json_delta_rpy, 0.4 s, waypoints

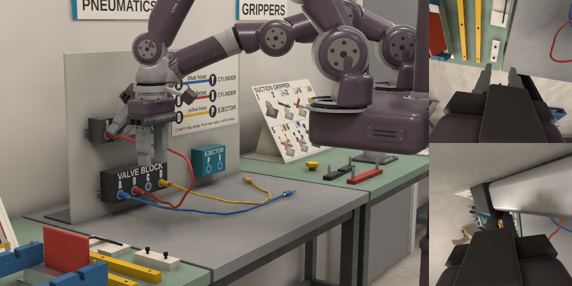R 622 210 226, 29 67 -69, -7 -70 -71, 14. L 386 367 216, 0 0 -100, -7 -100 0, 39. Base. Camera -421 1400 488, 53 -83 -18, -84 -54 0

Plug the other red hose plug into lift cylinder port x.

{"right": {"position": {"x": 8.2, "y": -1.5, "z": 1.4}, "rotation": {"roll": 0.1, "pitch": -1.1, "yaw": -1.3}, "grip": 0.00}, "left": {"position": {"x": 1.2, "y": 0.1, "z": -0.6}, "rotation": {"roll": 0.0, "pitch": 0.1, "yaw": 0.0}}, "base": {"forward": 0.1, "left": 0.0, "turn_left": 0.0}}
